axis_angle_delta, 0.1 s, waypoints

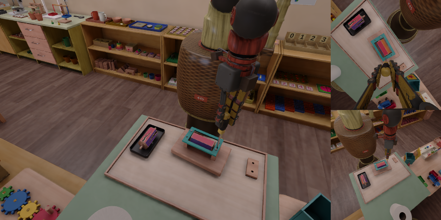R 422 138 938, 0 0 -100, -85 53 0, 24. Camera 853 170 1312, -67 -36 -65, -47 88 0

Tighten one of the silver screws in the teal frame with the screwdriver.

position: 0.2 0.1 0.0; rotation: 0.00 0.00 1.00 31.0; gripper: 1.5
